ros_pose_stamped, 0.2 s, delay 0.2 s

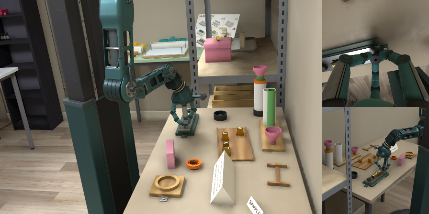R 92 264 55, 0 0 -100, -33 -95 0, 19, tips 0 -17 151, 16 9 151, -16 9 152. Base. Camera 850 -805 647, -59 72 -36, 79 60 -10
pose: {position: {x: 0.0924, y: 0.2636, z: 0.0552}, orientation: {x: -0.986, y: 0.166, z: -0.001, w: 0.000}}
gripper: {position: 0.0194}
thumb: {thumb_x: 0.0000, thumb_y: -0.0175, thumb_z: 0.1511}
index: {index_x: 0.0155, index_y: 0.0090, index_z: 0.1512}
middle: {middle_x: -0.0161, middle_y: 0.0093, middle_z: 0.1518}
base: {forward: 0.0000, left: 0.0000, turn_left: 0.000}

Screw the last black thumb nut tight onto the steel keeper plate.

pose: {position: {x: 0.0924, y: 0.2637, z: 0.0500}, orientation: {x: -0.985, y: 0.172, z: -0.001, w: 0.000}}
gripper: {position: 0.0045}
thumb: {thumb_x: 0.0000, thumb_y: 0.0006, thumb_z: 0.1417}
index: {index_x: -0.0070, index_y: -0.0038, index_z: 0.1369}
middle: {middle_x: 0.0085, middle_y: -0.0058, middle_z: 0.1354}
